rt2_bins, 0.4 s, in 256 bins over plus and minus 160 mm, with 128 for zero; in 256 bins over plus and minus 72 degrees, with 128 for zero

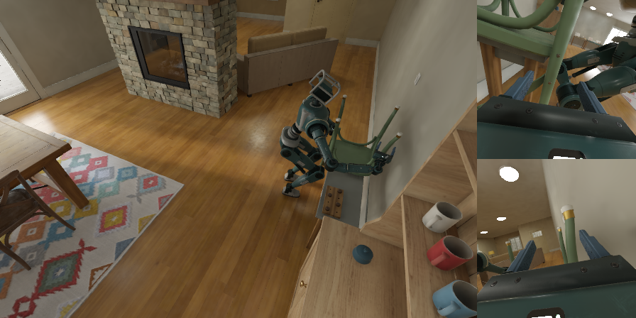R 534 -339 999, 35 82 44, 93 -36 -7, 86. L 315 280 581, -14 -99 -5, -99 14 7, 86. Base. Camera -266 -1763 2033, -15 71 -69, 98 20 0

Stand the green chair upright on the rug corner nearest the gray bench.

0 128 128 100 128 128 128 57 128 128 100 128 128 128 57 128 128 128
